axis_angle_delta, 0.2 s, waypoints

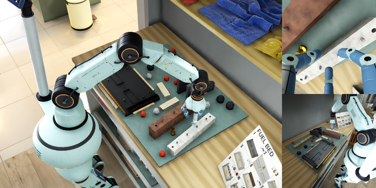R 476 -302 106, -7 4 -100, 47 -88 -6, 39, tips 0 -26 147, 25 14 147, -25 14 147. Base. Camera -273 -1142 1436, 34 61 -72, 85 -53 -5

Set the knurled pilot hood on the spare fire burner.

position: -4.0 1.2 -0.1; rotation: 0.22 0.17 0.96 15.9; gripper: 1.6; thumb: 0.0 1.1 -0.4; index: -1.5 -0.9 -0.6; middle: 1.5 -0.8 -0.6
base: 0.0 0.0 0.0
